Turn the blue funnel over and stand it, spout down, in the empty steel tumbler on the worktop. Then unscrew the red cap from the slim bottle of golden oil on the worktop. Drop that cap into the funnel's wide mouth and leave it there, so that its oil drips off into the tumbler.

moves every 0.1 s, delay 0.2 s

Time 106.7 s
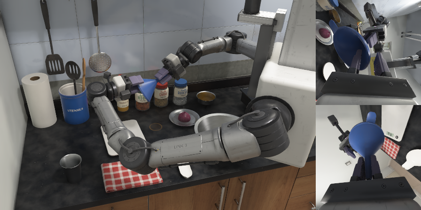C533 R504648524427548451546587517017e596635603 L488646516587498549515406469034e492662426

L500500500500500500497
hold
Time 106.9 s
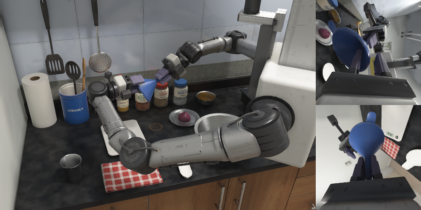C533 R504648524427548451546587517017e596635603 L488646516587498549515406469034e492663426

hold
hold
L500500500500500500497
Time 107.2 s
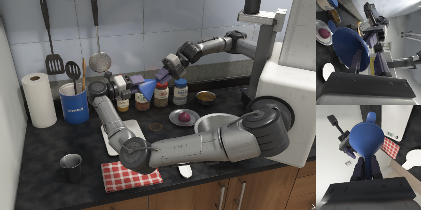C533 R504648524427548451546587517017e596635603 L488646516587498549515406469034e492663426

hold
L500500500500500500497
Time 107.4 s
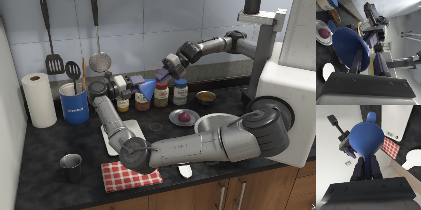C533 R504648524427548451546587517017e596635603 L488646516587498549515406469028e492663426

hold
L500500500500500500497
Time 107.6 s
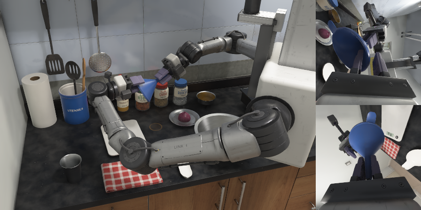C533 R504648524427548451546587517017e596635603 L488646516587498549515406469025e492663426

hold
L500500500500500500497
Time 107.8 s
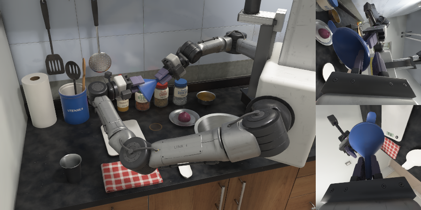C533 R504648524427548451546587517017e596635603 L488646516587498549515406469025e492663426

hold
L500500500500500500497
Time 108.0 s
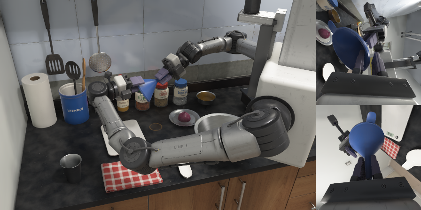C533 R504648524427548451546587517017e596635603 L488646516587498549515406469022e492663426

hold
L500500500500500500497
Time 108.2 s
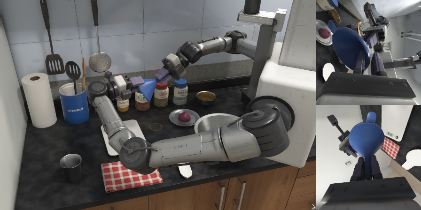C533 R504648524427548451546587517017e596635603 L488646516587498549515406469019e492663426

hold
L500500500500500500497
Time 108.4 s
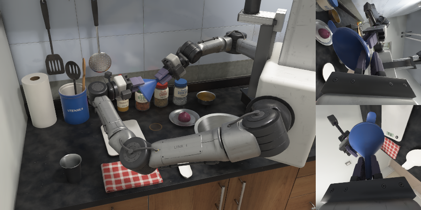C533 R504648524427548451546587517017e596635603 L488646516587498549515406469016e492663426

hold
L500500500500500500497
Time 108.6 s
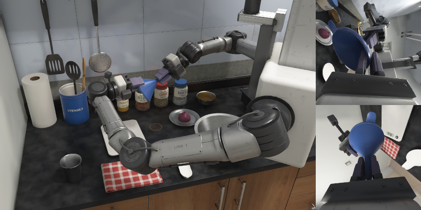C533 R504647524427548451546587517017e596635603 L488646516587498549515406469010e492663426

hold
R500500500500500500519
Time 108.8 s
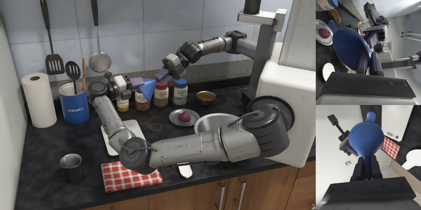C533 R504648524427548451546587517017e596635603 L488646516587498549515406469009e492663426

hold
hold
hold
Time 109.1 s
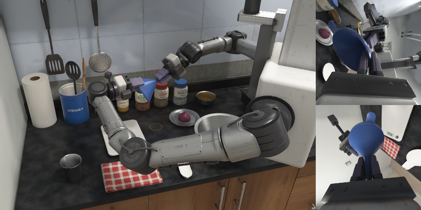C533 R504648524427548451546587517017e596635603 L488646516587498549515406469008e492663426

hold
hold
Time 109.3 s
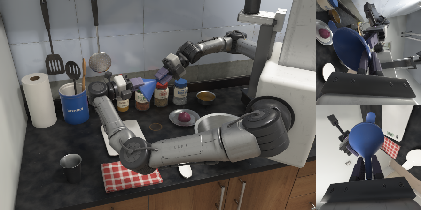C533 R504648524427547451546587517025e596635603 L488646516587498549515406469008e492663426

R500500500500500500540 L499500500
R502499501500500500540 L497502499500500503500
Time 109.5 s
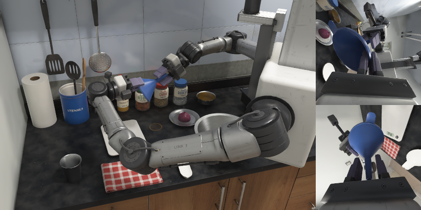C533 R504648524427548451546587517036e596635603 L488646516587498549515406469008e492663426

R504498503500500500540 L493504497499500506500
R507496505501500500536 L489507492499501511500
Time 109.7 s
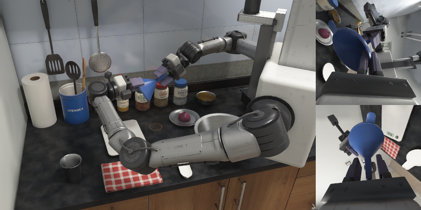C533 R504648524427548451546587517045e596635603 L488646516587498549515406470008e492663426

R508495506 L485508487499502515500
R505497507503502499500 L484506481499503518500
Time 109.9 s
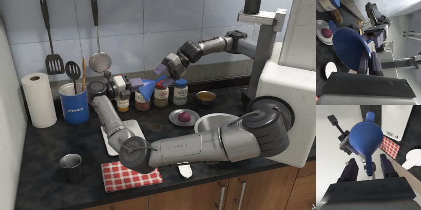C533 R505647525427548451546587517063e597635604 L487647515587502549519406470008e491661426

R499501509507504498500 L484504476498502519500
R491507508512507497500 L485502473498502520500
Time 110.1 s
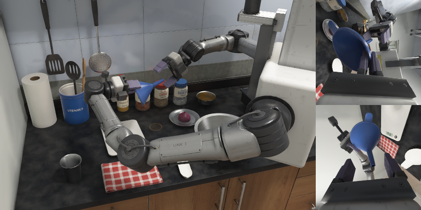C533 R507646527427548451546587518086e600634605 L484649512587514548531409471008e489657423

R485511508515509497500 L485502472498503520500
R482513509516510497500 L485501472498503520500
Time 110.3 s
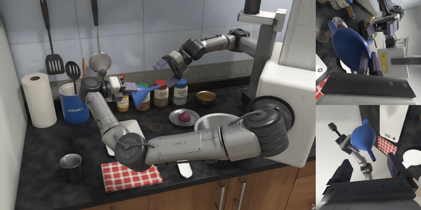C533 R507646528426551455547586520090e600633605 L481649508585524546540413471008e488655421

R481513510516510496500 L485501473498503520500e492481476
R482513509517510496500 L485501473498502520500e493482475
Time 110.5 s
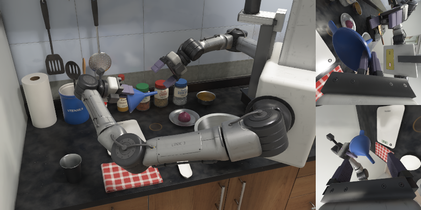C533 R504648530425556465550583526090e595633603 L478650502582537544551419472008e487652417

R482512509517510496500 L484501472498502520500
R482512509517510496500 L484502472498503520500
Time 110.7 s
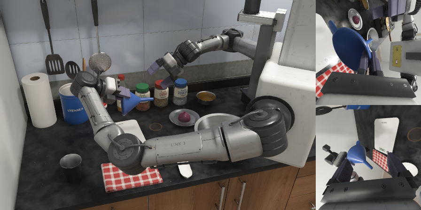C533 R500651532424561478554578532090e590632602 L475650496577549542562427472008e485649412

R482512510517511497500 L484501473498503520500
R483512509517511497500 L484501473499503520500
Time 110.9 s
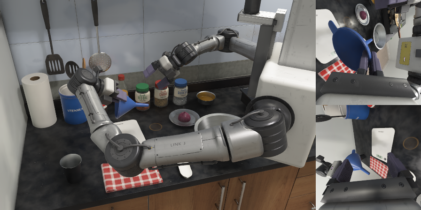C533 R496654533425565491558572537090e584631599 L472650490569560540572436473008e484646407

R483512509516510496500 L484500472499502520500
R483512509516510496500 L483501473498502520500
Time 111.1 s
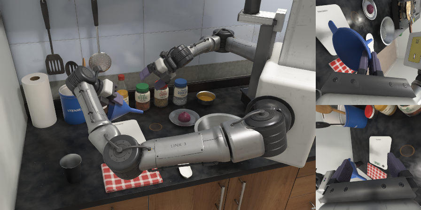C533 R492656535426567505563566541090e578631596 L469651485561570537580446472008e484643402

R483512509517510496500 L482503475498502520500
R484511509517510496500 L482505477498503519500
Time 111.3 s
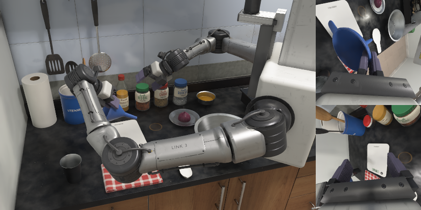C533 R489659537428567518567560543090e572630593 L466651479550579536586458471008e484641397

R485511510517510496500 L482506478498503519500
R486512511517510496500 L481507480498503520500
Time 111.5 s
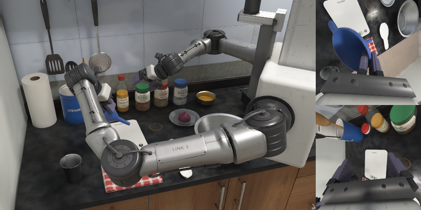C533 R485661539432566531572553545090e567630589 L462651473539586533591470471008e484640392

R487512511517509496500 L480508480498502520500
R487512510517509496500 L480508480499502520500e505495476
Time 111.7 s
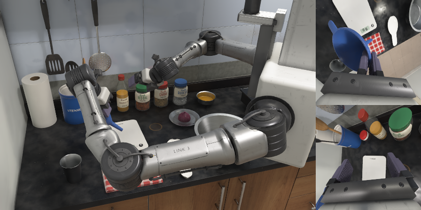C533 R481664541437562547578543546090e559630583 L458653468524592530594485469008e485638386

R487512510517509496500 L481507480499502520500
R487512509517510496500 L481507480498503520500
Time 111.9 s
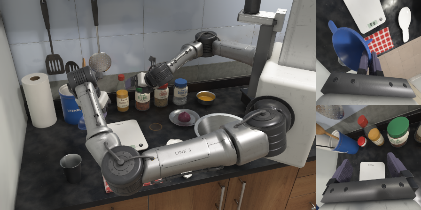C533 R479666543441559555581538546090e557630581 L455654464515595529595495468008e486638384

R488511510517510496500 L481507480498503520500
R488511510517509496500 L481507480498502520500
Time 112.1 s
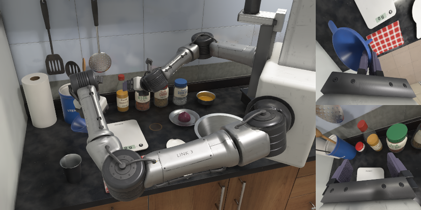C533 R476669545447553566584530545090e553630576 L451656460501596528594509466008e487637379

R487511510517509496500 L481506480498502519500
R487511509517509496500 L481505481498502519500
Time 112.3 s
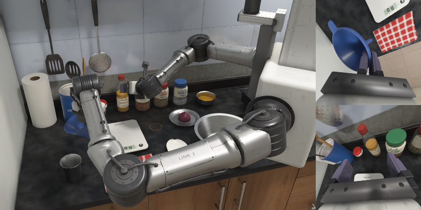C533 R473671547453545576588522541090e549631571 L447657456488596526591521464008e488637374

R487511509517509496500 L482505483499502518500
R488511508517509496500 L487504487499502514500
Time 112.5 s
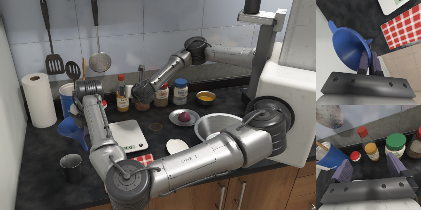C533 R471673549459536584591515538090e545632565 L443659452475594524587533462008e490637370

R489510507515508497500 L492503491499501509500
R491507505511506498500 L496501495
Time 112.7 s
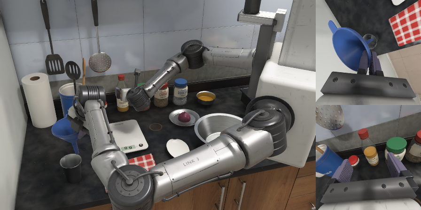C533 R468675551466526590594508533090e542635559 L439660448463590524581543460008e492638366

R494504504507504498500
R497502502504502499500
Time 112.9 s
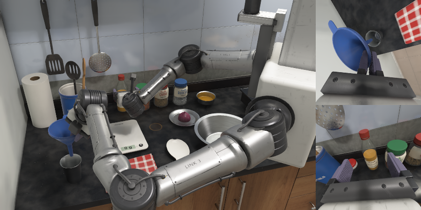C533 R465678552472516595596503528090e539637553 L438660446457587523577549459008e493638364

hold
hold
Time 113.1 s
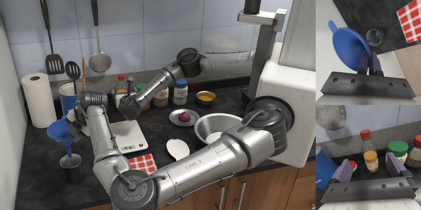C533 R464679553476511596597500524090e537640548 L437660445456587523577549459008e494638363

hold
R499504505500500500495 L500506501500500500497
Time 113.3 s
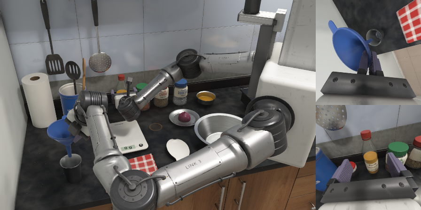C533 R464679554476510597597500524090e537640548 L437660445457587523577549459008e494638363

R498509510 L499514500500501500500
R497517520 L499526500
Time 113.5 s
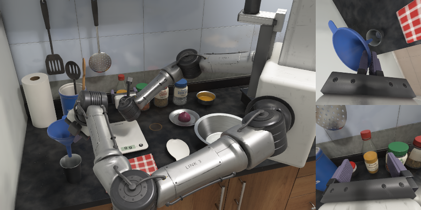C533 R464679553476510597597500524090e537640548 L437660445457587523577549459008e494638363

R495523527 L499535499
R494526533500500500495 L500539500500501499500
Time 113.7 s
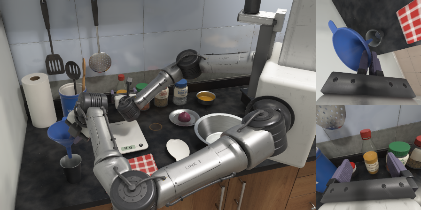C533 R463680555476510597597500524090e538641548 L437663445457587523577549459008e494639363

R493524533500500500495 L500537500
R493518530500500500495 L500528500
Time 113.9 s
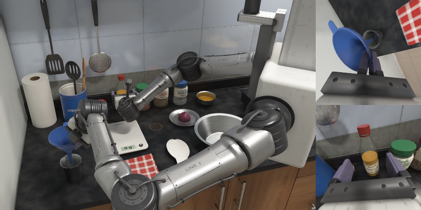C533 R462685561476510597597500524085e538644549 L437670445457587523577549458008e495642363

R494513524499499500495 L500520500
R496507516499499500495 L500513500
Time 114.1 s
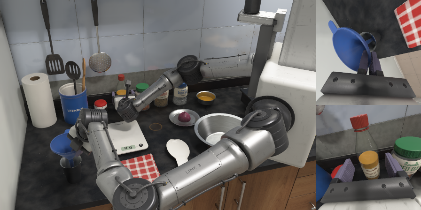C533 R460690568477510597597500523080e539648548 L437678445458588524577548458008e495645363

R498503510500500500495 L500511500
R499501504 L500508500
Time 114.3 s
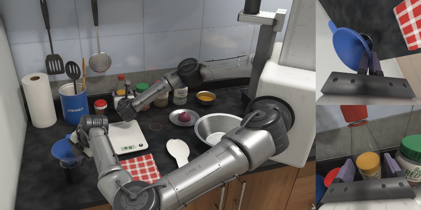C533 R459693573477510597597500524075e540650547 L437682445458588524577548458008e496647363

L499505499
hold
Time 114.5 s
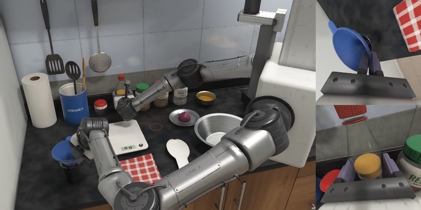C533 R458694576477510597597500523070e540651547 L437685445458588524577548458008e496648363

L500500500
R500499500500500500495 L500500500500500500518
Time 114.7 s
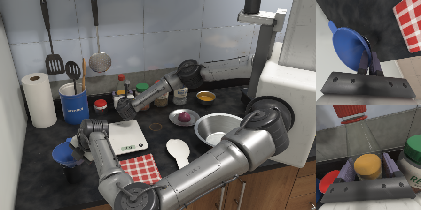C533 R458694576477510597597500524070e540651547 L437686445458588524577548458008e496648363

hold
R500500500500500500495
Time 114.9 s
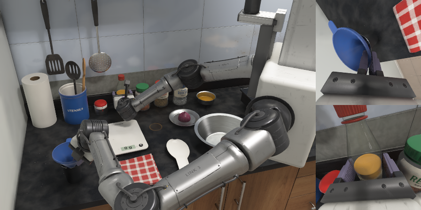C533 R458694576476510597597500524070e540651547 L437686445458588524577548458008e496648363

hold
R500500500500500500495
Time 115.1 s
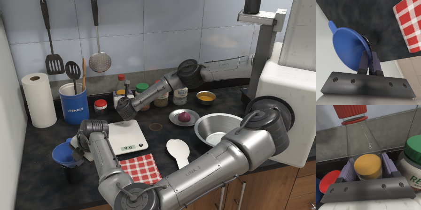C533 R458694576476510597597500524065e540651547 L437686445458588524577548458011e496648363

hold
R500500500500500500495
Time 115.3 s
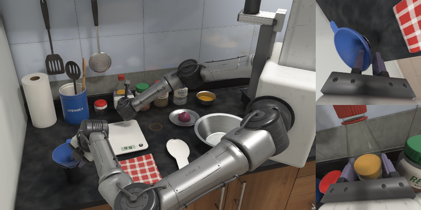C533 R458694576477510597597500524060e540651547 L437686445458588524577548458026e496648363

hold
R500499500 L500499500
